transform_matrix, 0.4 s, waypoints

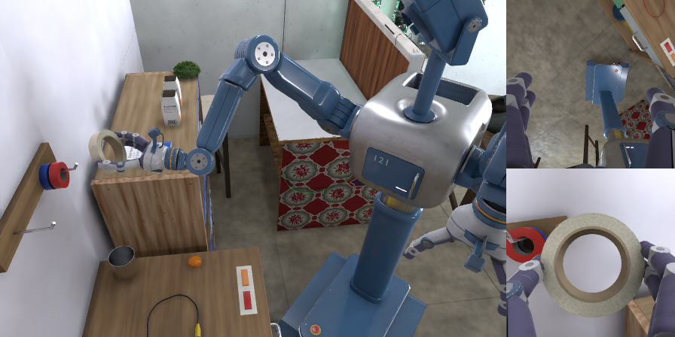R 652 -579 1306, 55 -83 9, -82 -56 -7, 101, tips 0 -58 147, 12 60 148, -12 60 148. L 548 225 1380, 0 0 -100, 0 -100 0, 126, tips 0 75 145, 12 -74 147, -12 -74 147. Camera 1018 183 1901, -59 -47 -65, -62 78 0
right matrix: -0.111 -0.825 0.554 0.652 0.036 -0.561 -0.827 -0.579 0.993 -0.072 0.092 1.306; gripper: 0.101; thumb: 0.000 -0.058 0.147; index: 0.012 0.060 0.148; middle: -0.012 0.060 0.148
left matrix: 1.000 0.000 -0.003 0.548 0.000 -1.000 0.001 0.225 -0.003 -0.001 -1.000 1.380; gripper: 0.126; thumb: 0.000 0.075 0.145; index: 0.012 -0.074 0.147; middle: -0.012 -0.074 0.147

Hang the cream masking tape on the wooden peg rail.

right matrix: -0.250 -0.734 0.632 0.704 0.239 -0.679 -0.694 -0.524 0.938 -0.022 0.345 1.322; gripper: 0.087; thumb: 0.000 -0.023 0.146; index: 0.012 0.031 0.149; middle: -0.012 0.031 0.149
left matrix: 1.000 0.000 -0.002 0.547 0.000 -1.000 0.000 0.225 -0.002 0.000 -1.000 1.380
